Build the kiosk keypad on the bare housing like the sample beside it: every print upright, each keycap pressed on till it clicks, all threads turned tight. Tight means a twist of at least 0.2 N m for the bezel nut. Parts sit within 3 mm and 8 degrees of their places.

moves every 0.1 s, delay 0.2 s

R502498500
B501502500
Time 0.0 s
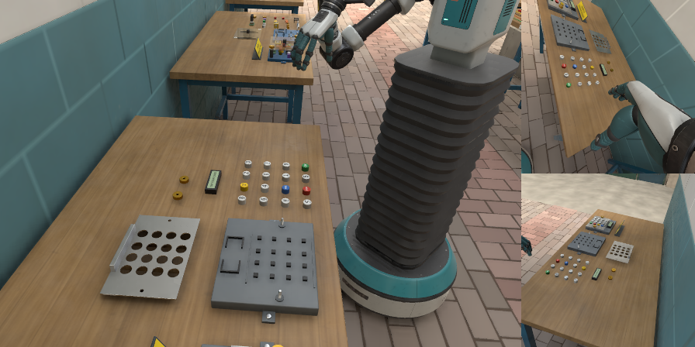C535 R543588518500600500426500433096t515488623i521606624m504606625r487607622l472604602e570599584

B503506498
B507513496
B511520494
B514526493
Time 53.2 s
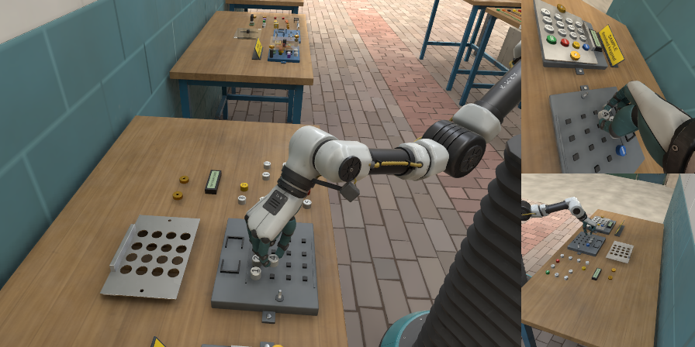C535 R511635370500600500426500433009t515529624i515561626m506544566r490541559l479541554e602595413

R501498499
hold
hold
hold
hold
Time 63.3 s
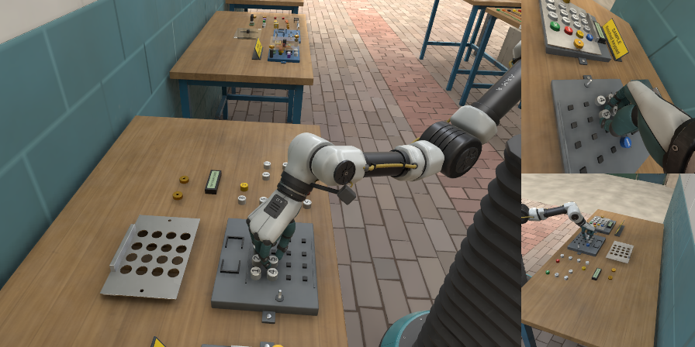C535 R512641377500600500428500431007t515531624i515562626m507545563r490543556l478542551e603599419

Rt500499500i500501500
R501496500t500497500i500503500
R501491500t500495500i500505500
R501485502t500492500i500509500m500499505r500498504l500498504
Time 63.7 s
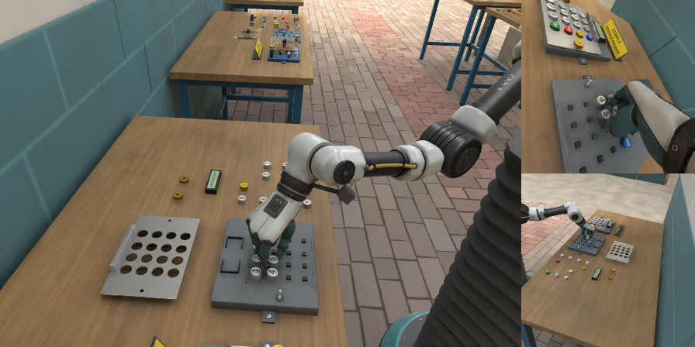C535 R512641377500600500428500431010t515529624i515564626m507545563r490543556l478542551e603599419

R500482512t500495500i500506500m500499504l500499503
R500483525m500500506r500498507l501498505
R499489539m500500506r500500504l501499503
R498494546500501500500m500500506r500500504
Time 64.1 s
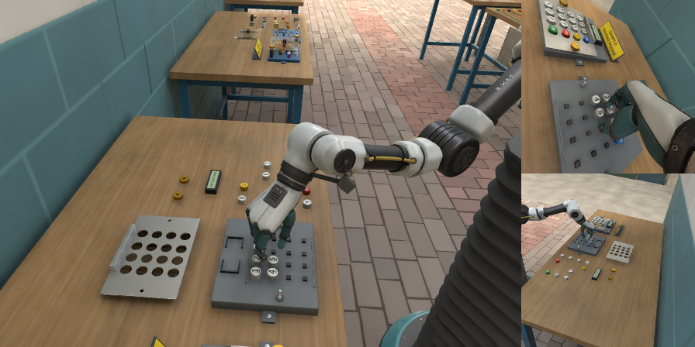C535 R511635382500600500427500431020t515523624i515571626m507544567r490541560l478540554e602600422

R497498550m500500502l500500502
R497498550500501500500m500500502r500500502
R498499550r500500502l500500502
R498499549500501500500
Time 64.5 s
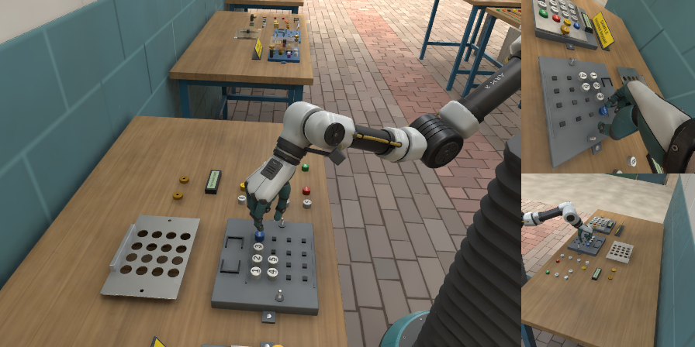C535 R509634403500600500427500432020t515522624i515571626m507544572r490541564l478539557e601603437

R498502549r500499501l501500502
R497505548
R498510541
R499513531500501500500
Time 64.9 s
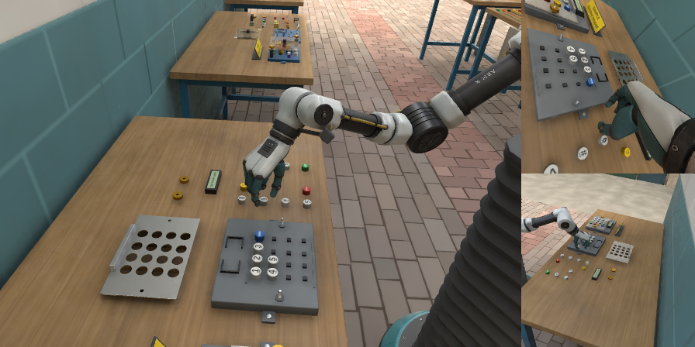C535 R507636423500600500426500433020t515522624i515571626m507544574r490540566l479539560e600603454

R500514518
R501512508
R501506501
hold
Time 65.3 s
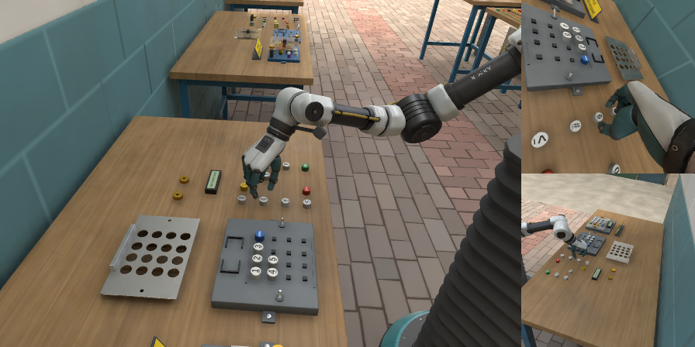C535 R506642432500600500426500433020t515522624i515571626m507544574r490540566l479539560e601602460

hold
R502498500
hold
hold
hold
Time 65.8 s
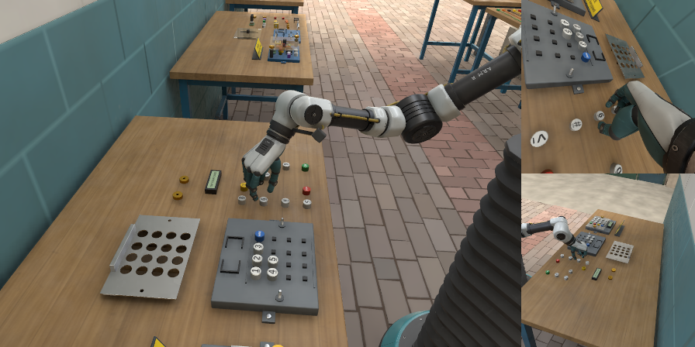C535 R506642433500600500426500433020t515522624i515571626m507544574r490540566l479539560e601603460

R502507499t500504500i499495500
R503514499
R503512499t500504500i500494500
Rt500504500i501494500
R501499500i501494500
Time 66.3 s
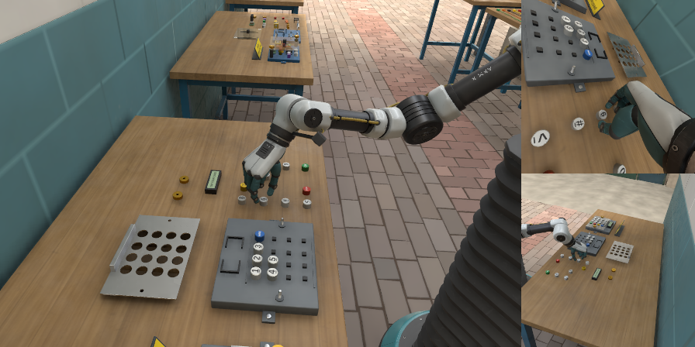C535 R507647432500600500426500433015t515526624i515567626m507544574r490540566l479539560e602604459

Rt500504500i501494500
Rt500501500i500498500
Rt500503499i500495498l500500499
Rt501508498i501491497m500500498r500500497l500500498
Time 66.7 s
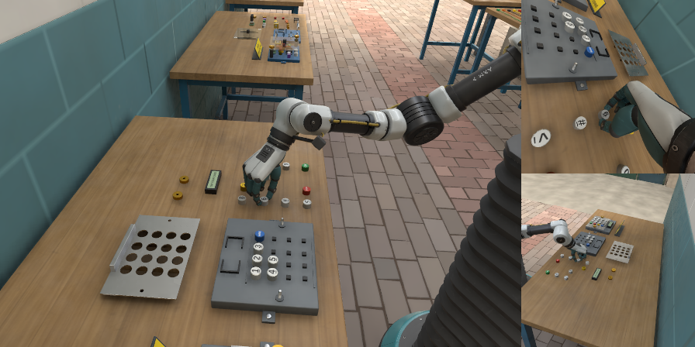C535 R507647433500600500426500433009t515528624i516562626m507544574r490540566l479539560e602604459

R501497499t501512497i502489496m500500497l500500497
R501491499m500500497r500500497
R502484497t501512497i502489497m500500497r500500497l501501497
R503476490m500500497r500500497
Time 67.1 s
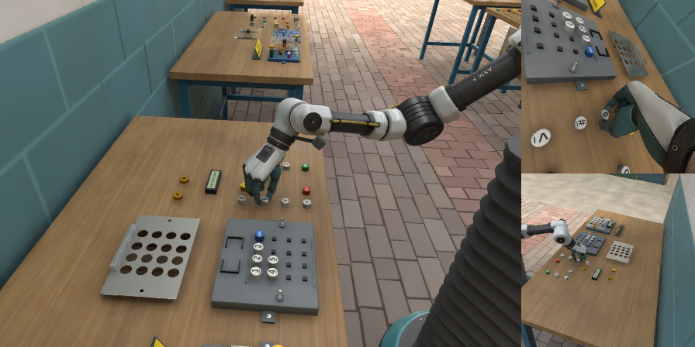C535 R507647432500600500426500433008t515529624i516560625m507544571r490540564l479539557e602603459

R503472479t501508498i501493498m500500497r500500497l501501498
R504474466t500505499i500496499m500500497r500500497l500500498
R505480455m500500497r500501498l500500498
R506487448t501505499m500500499
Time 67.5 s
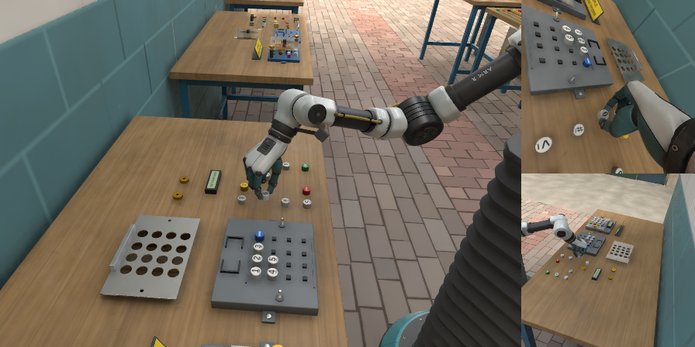C535 R507638427500600500426500433008t515529624i516560626m507544568r490540560l479540554e601603455

R506492447r499502500
R506497448
R506498449
R505501455
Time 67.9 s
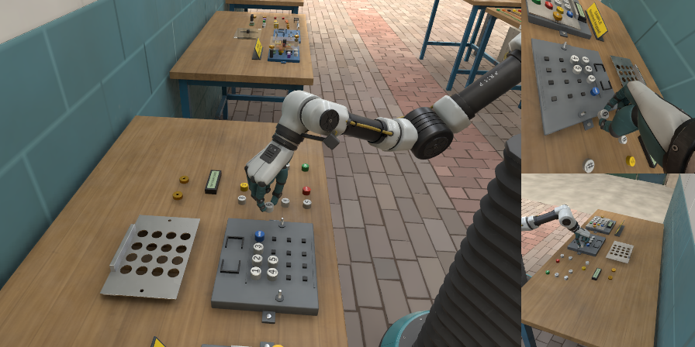C535 R510633406500600500426500433009t515529624i515561626m507544566r490541559l479540553e602604437

R504502462t500505499l500500501
R504504473
R503504483
R502503493
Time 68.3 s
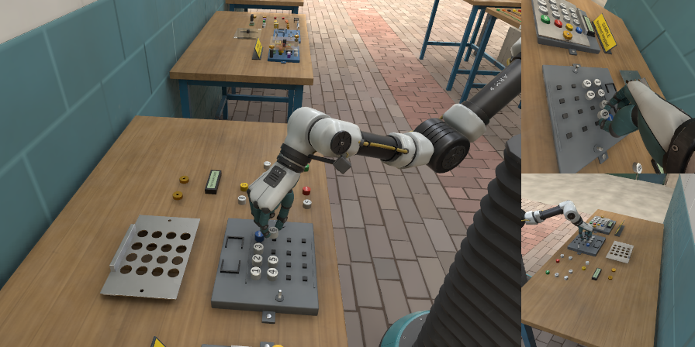C535 R511635388500600500426500433009t515529624i515561626m507544566r490542559l478540553e603602425

hold
hold
hold
hold
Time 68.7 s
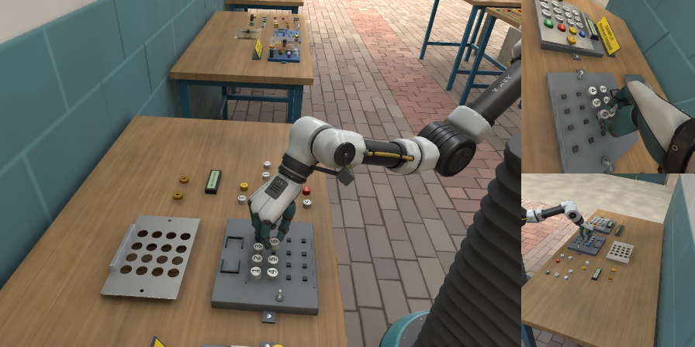C535 R512636385500600500426500433009t515529624i515561626m507544566r490542559l478540554e603602424

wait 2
R501504500500501500500
R500509500500502500500
R500509500
R501505500
R502504500
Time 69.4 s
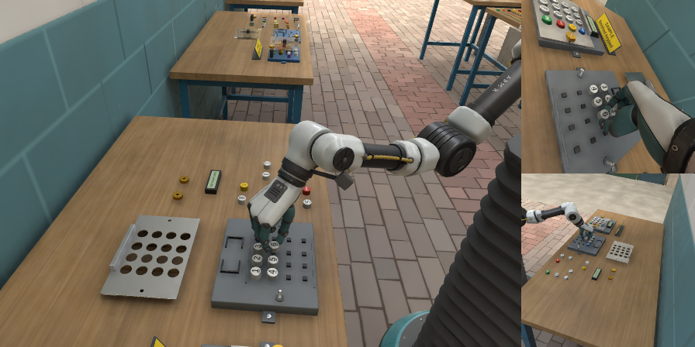C535 R511639385500600500424500434009t515529624i515561626m507544566r490542559l478540554e604602424

R501503500
hold
hold
Rt500506498i501494498
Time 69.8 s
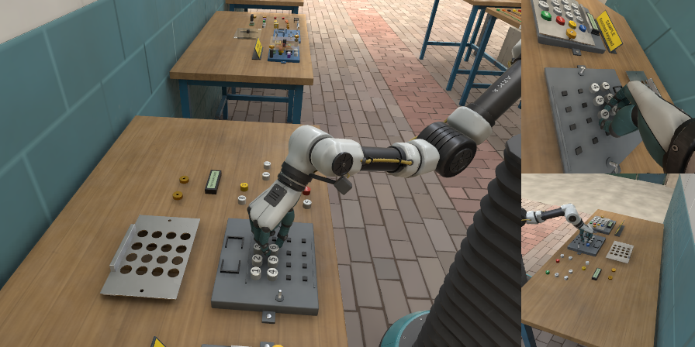C535 R511641385500600500424500434009t515529624i515561626m507544566r490542559l478540554e604602424

Rt500505499
Rt500504499i501496499
Rt500502500i500499500
R502498500t500499500i500502500
Rt500497500i499503500
R501496499t500495500i499505500
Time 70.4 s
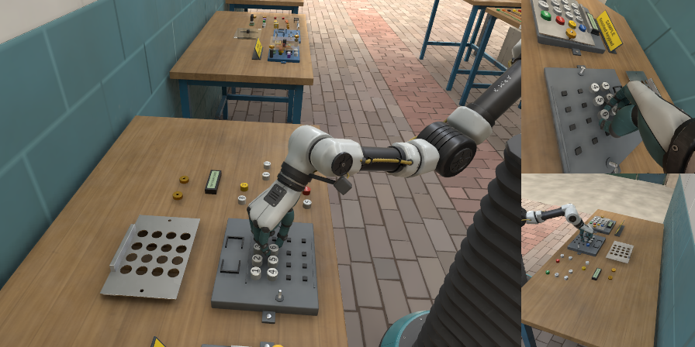C535 R511641385500600500424500434009t515528624i516561626m507544566r490542559l478540554e604602424

R501489500t500493500i499510500m500499503r500499503l500500502
R500483503t500497500i500508500m500498504r500499505
R497482516i500504500m500498504
R493485530m499499503r500499503l500500502
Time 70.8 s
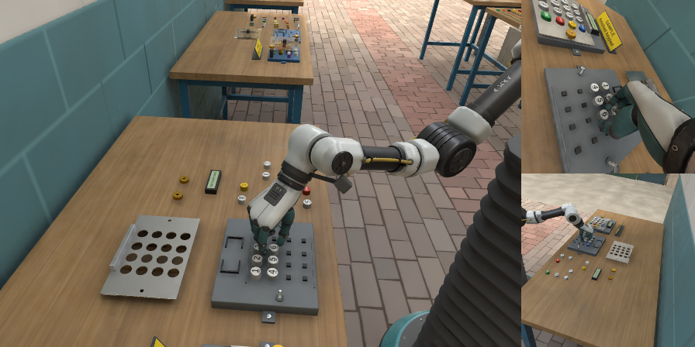C535 R511639386500600500424500434019t515522624i515569626m507543568r490541561l478540555e604602424

R489490543m499501504r500500502
R487495551r500500502
R487498554m500501501l501500502
R487498554500499500500m500501501
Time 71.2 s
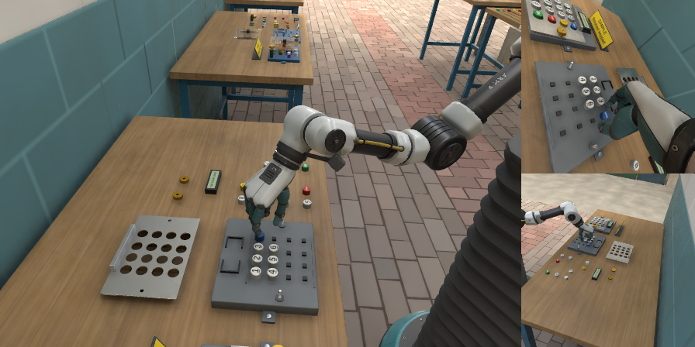C535 R507634399500600500424500434019t515523624i515571626m506542573r490541565l478540557e599601436

R487498554
R486498555l500499501
R486501554
R487503552501499501500
